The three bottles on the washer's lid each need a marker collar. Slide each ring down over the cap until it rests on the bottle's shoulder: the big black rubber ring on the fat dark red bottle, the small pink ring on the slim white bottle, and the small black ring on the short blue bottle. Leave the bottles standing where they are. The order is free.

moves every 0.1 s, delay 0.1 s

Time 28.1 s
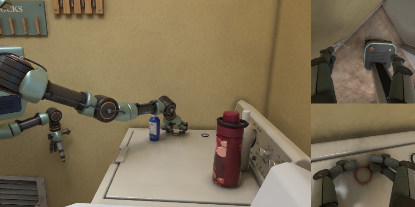C515 R526619562527579556596485476026t500478629i512521630m488521631e447564481 L362657572500600500565500424126t500575645i512426647m488426647e302605520

R497500479491500505500
R496500475489500506500
R496500472488500506500
R496500471488500506500m500501501
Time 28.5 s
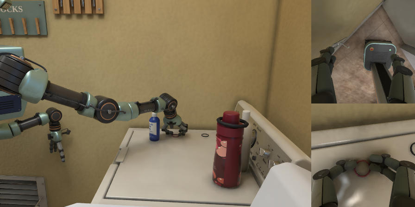C515 R525619555522586546597487477026t500478629i512521630m488521631e448564480 L362657572500600500565500424126t500575645i512426647m488426647e302605520

R496499471488500506500
R495499471488500506500
R495499472488500505500
R496499472489500505500
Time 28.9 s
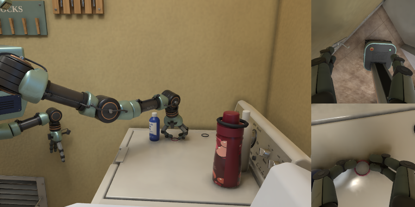C515 R523620543514594531597492479026t500478629i512521630m488521631e450563479 L362657572500600500565500424126t500575645i512426647m488426647e302605520

R496499472489500505500
R496499472489500505500
R495499475490500505500
R496499478491500504500m500500499
